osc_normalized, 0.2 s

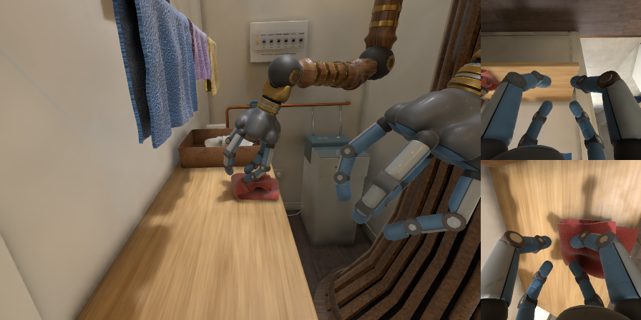R 555 -2 927, 42 0 -91, -64 71 -30, 55, tips 0 -37 179, 37 0 179, 0 37 178, -37 0 178. L 358 330 1003, 53 0 -85, -60 70 -37, 55, tips 0 38 179, 38 0 179, 0 -38 179, -38 0 179. Base. Camera 534 632 1202, 3 -93 -36, -100 -2 -3

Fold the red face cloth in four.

[0.047, -0.002, -0.076, -0.007, 0.029, 0.007, 0.43, 0.000, 0.000, 0.000, 0.000, 0.000, 0.000, 0.000, 0.000, 0.000, 0.000, 0.000, 0.000, 0.002, 0.001, -0.001, 0.000, 0.000, 0.000, 0.43, 0.000, 0.000, 0.000, 0.000, 0.000, 0.000, 0.000, 0.000, 0.000, 0.000, 0.000, 0.000, 0.000, 0.000, 0.000]
